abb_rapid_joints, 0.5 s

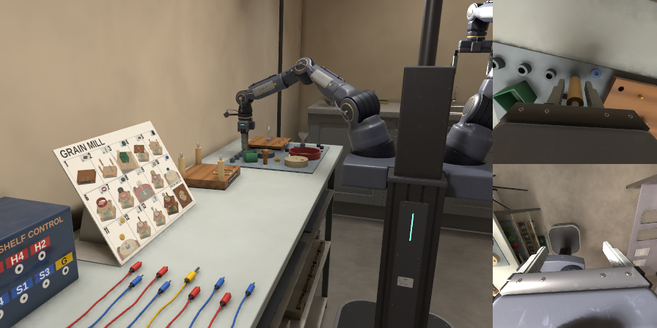R joints -7 9 16 84 -21 95 23, 403 -189 399, 0 0 -100, 0 -100 0, 110. L joints 44 55 -54 55 40 67 14, 285 734 51, 0 0 -100, 99 16 0, 39. Torso joints 590. Base. Camera -1473 77 474, 90 33 -27, 35 -94 0
T_ROB_R: MoveAbsJ [-7.3,9.2,15.5,84.1,-20.9,94.8,22.6], vmax, fine, tool0;
T_ROB_R: g_MoveTo 110.0;
T_ROB_L: MoveAbsJ [43.8,54.7,-54.0,54.9,39.5,66.6,14.1], vmax, fine, tool0;
T_ROB_L: g_MoveTo 39.0;
Set_torso [590.0];
Set_base [0.0,0.0,0.0];

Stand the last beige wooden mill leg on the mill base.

T_ROB_L: MoveAbsJ [43.9,54.8,-53.9,54.9,39.6,66.4,14.1], vmax, fine, tool0;
T_ROB_L: g_MoveTo 11.0;
Set_base [-0.2,0.0,0.0];
